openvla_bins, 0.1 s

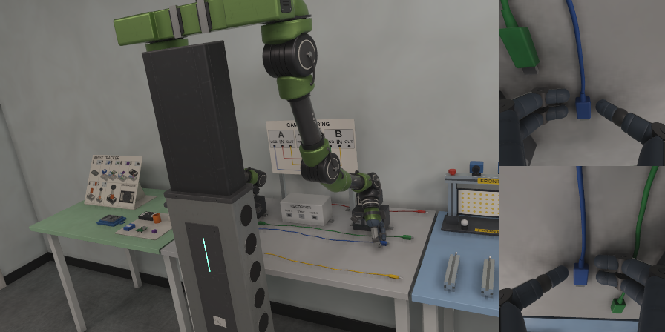R 498 296 1602, 32 93 18, 38 -30 88, 31, tips 0 -25 129, 12 22 129, -12 24 131. L -24 278 1917, -4 93 38, -62 27 -74, 31, tips 0 25 130, 12 -22 129, -12 -24 131. Base. Camera 1576, -15 -94 -29

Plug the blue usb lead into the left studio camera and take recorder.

128 128 127 129 128 128 53 128 131 128 128 125 128 128 125 128 128 128 128 128 128 128 54 128 125 128 128 132 127 128 131 128 128 128 128
